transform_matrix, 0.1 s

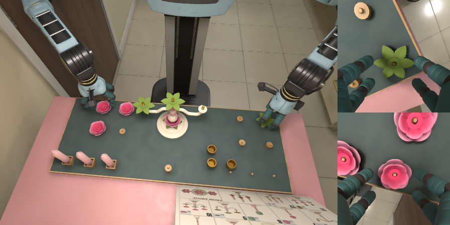R 411 -295 62, 0 0 -100, 33 -95 0, 54, tips 19 -35 131, 19 35 131, -19 35 131, -19 -35 131. L 416 318 62, 0 0 -100, -87 50 0, 54, tips 19 35 131, 19 -35 131, -19 -36 131, -19 36 131. Base. Camera 783 -6 696, -48 -5 -87, -9 100 -1
right matrix: 0.946 0.325 -0.003 0.411 0.325 -0.946 -0.001 -0.295 -0.003 0.000 -1.000 0.062; gripper: 0.054; thumb: 0.019 -0.035 0.131; index: 0.019 0.035 0.131; middle: -0.019 0.035 0.131; ring: -0.019 -0.035 0.131
left matrix: -0.497 -0.868 0.002 0.416 -0.868 0.497 0.001 0.318 -0.002 -0.001 -1.000 0.062; gripper: 0.054; thumb: 0.019 0.035 0.131; index: 0.019 -0.035 0.131; middle: -0.019 -0.036 0.131; ring: -0.019 0.036 0.131
base: 0.000 0.000 0.000

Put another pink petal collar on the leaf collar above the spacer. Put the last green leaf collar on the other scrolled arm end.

right matrix: 0.948 0.317 -0.004 0.411 0.317 -0.948 -0.001 -0.296 -0.004 0.000 -1.000 0.053; gripper: 0.055; middle: -0.019 0.036 0.131; ring: -0.019 -0.036 0.131
left matrix: -0.497 -0.868 0.001 0.415 -0.868 0.497 0.001 0.318 -0.001 -0.001 -1.000 0.055; ring: -0.019 0.035 0.131
